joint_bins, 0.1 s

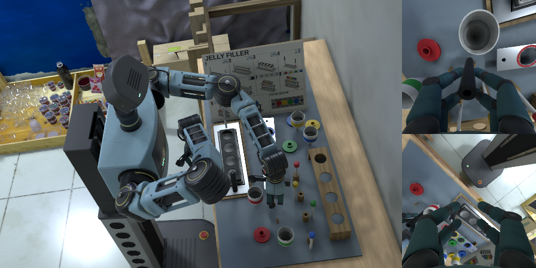R joints 125 14 -104 132 -66 64 149, 233 2 241, 0 1 -100, -77 64 1, 29, tips 18 -23 131, 19 23 131, -19 22 131, -19 -22 131. L joints 84 -1 -102 65 -91 76 148, 484 -62 101, 1 -1 -100, 17 99 0, 13, tips 18 14 131, 19 -15 131, -19 -5 127, -19 6 128. Torso joints 740. Base. Camera 432 -915 1601, -12 61 -79, 99 1 -14

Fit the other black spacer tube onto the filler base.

128 128 128 128 128 128 128 67 128 128 128 128 128 128 128 128 128 128 128 128 135 135 132 139 132 134 128 0 128 128 128 128 128 128 128 128 128 128 128 128 128 128 128 128
